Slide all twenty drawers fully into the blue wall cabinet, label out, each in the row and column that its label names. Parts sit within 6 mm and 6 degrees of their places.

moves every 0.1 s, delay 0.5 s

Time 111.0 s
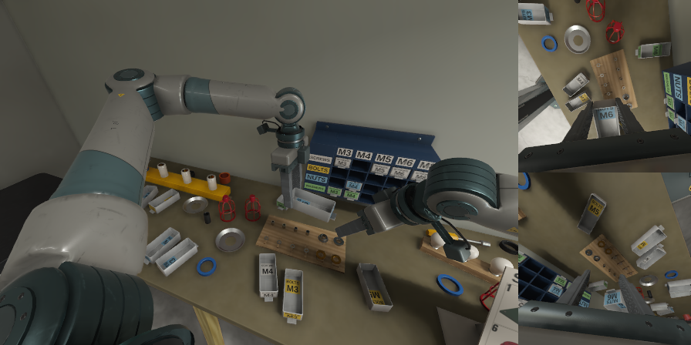C534 R558606337480586547409501460068e638554256 L526606361511599492557500582051e432532369 E538534

L506517485
L503508491
hold
hold
L500499499
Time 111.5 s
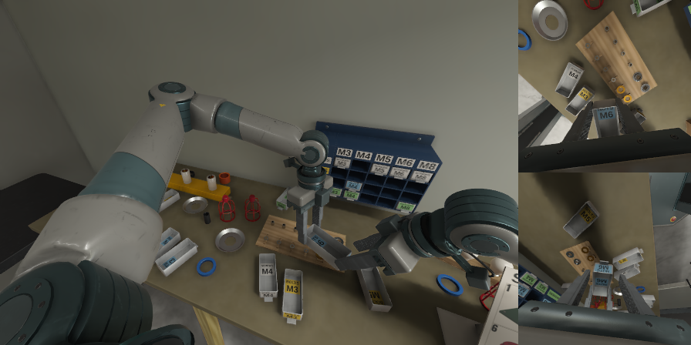C534 R553614325469587539422500437068e642561248 L537626346509599489577500563051e451540373 E538534

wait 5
L499499500
hold
hold
hold
hold
R500508499500499500500
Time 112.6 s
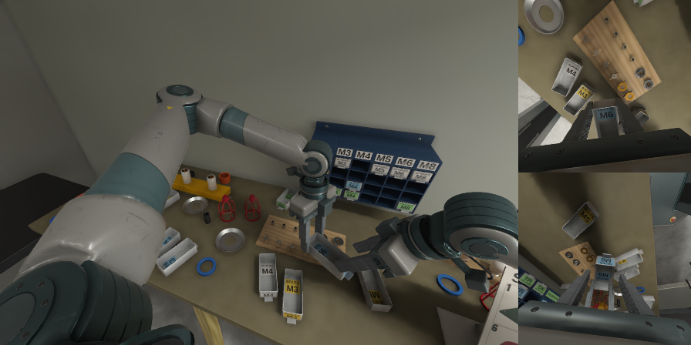C534 R554615325468586539422500437068e643562248 L538628344509599489578500563051e452541374 E538534

R500518500
R500527500
R500530500
R500526499
R500520498 L500499498
R500511498
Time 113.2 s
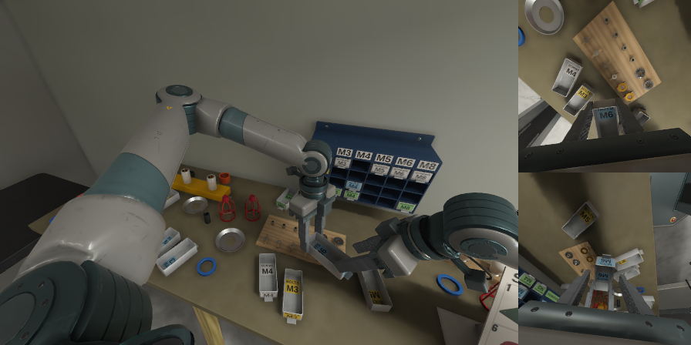C534 R554616325468586539422500437068e643562248 L538628344509599489577500563051e452541374 E538534

R500506498
hold
hold
hold
R499499499500500499472
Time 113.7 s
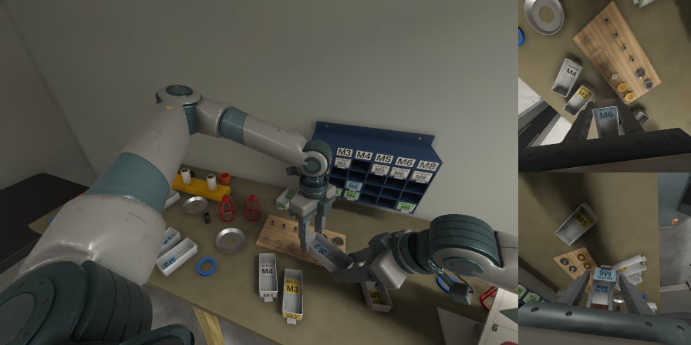C534 R554626325468586539423500437068e642570247 L538628344509599489577500563051e452541374 E538534

hold
R499498499 L500499499
hold
hold
hold
L500499499500500501517
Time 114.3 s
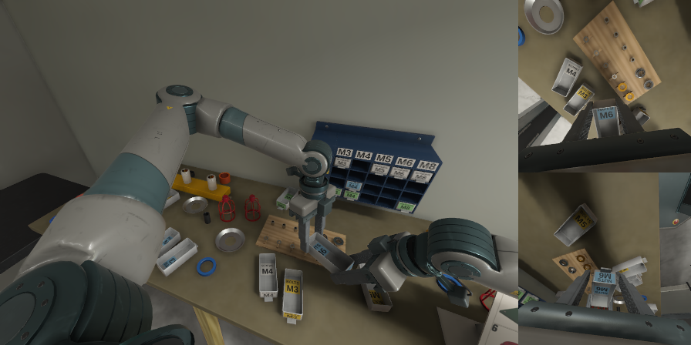C534 R554628325468587539423500437057e642571247 L538628344509599489577500563051e452541374 E538534

hold
hold
L500499498500500500500
L499496499
L497491501
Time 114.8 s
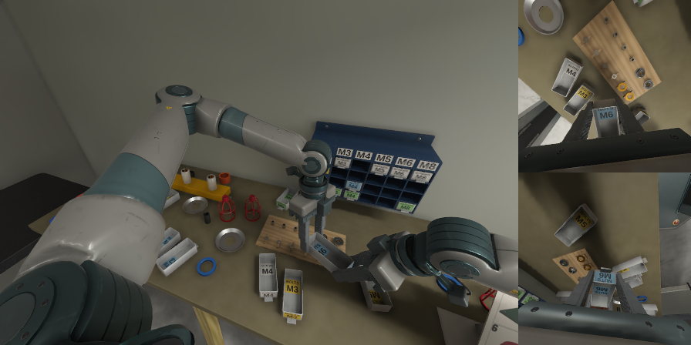C534 R554627325469587539423500437051e642571248 L538628344509599489578500563055e452541374 E538534

L495483505
L492474509
L489467511
L488464512
R503499500 L488467511
R509498502 L489475509e487489496
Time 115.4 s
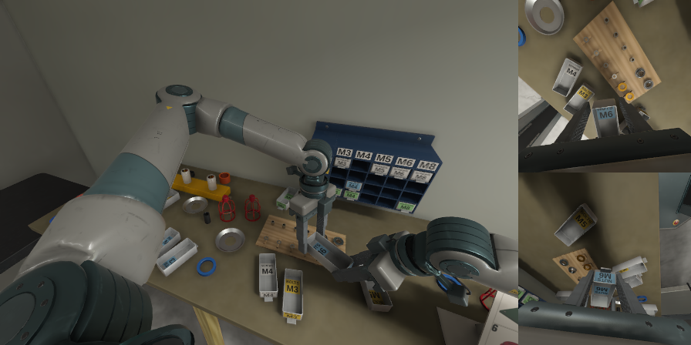C534 R553627325469587539423501437051e642570248 L537628344509599489578500563068e452540374 E538534

R521496507501504501500 L482483510
R535493512502511501500 L471488515
R550490519503522502500 L455492521
R561488525504533502500 L442496526e441513489
R567487532504542502500 L432501529500497500500e432518484
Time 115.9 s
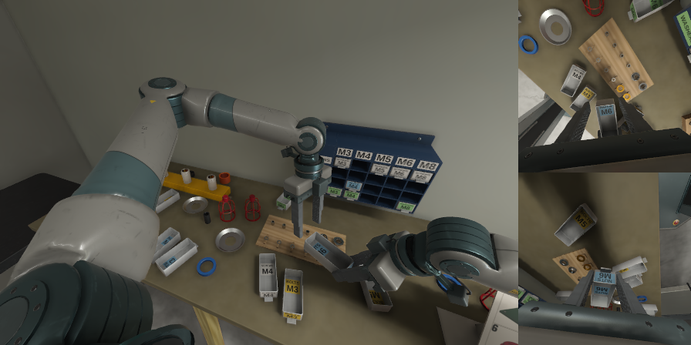C534 R554627325469587539423501437051e642570248 L534615349509599489578500563068e445536372 E538534

R569487536505547501500 L429504530499492499500e427520478
R566488541505547500500 L428507530498485498500
R561489544506543500500 L429508529497479498500
R551490544505535499500 L429510529497475497500
R540493540504525499500 L430510528497471496500
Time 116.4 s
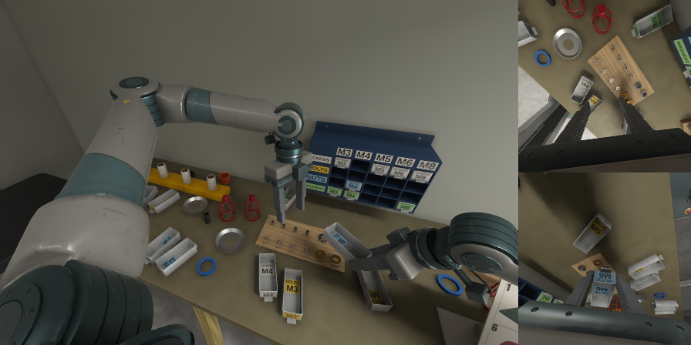C534 R568625331476585546412500453051e646570241 L520610356509599489578500563068e429536370 E538534

R528495532502515499500 L430511528497469495500
R517497523 L430511527497466495500
R509498514 L430512527498465494500
L430513527498463494500e454532447
L430514528499462493500e459532447
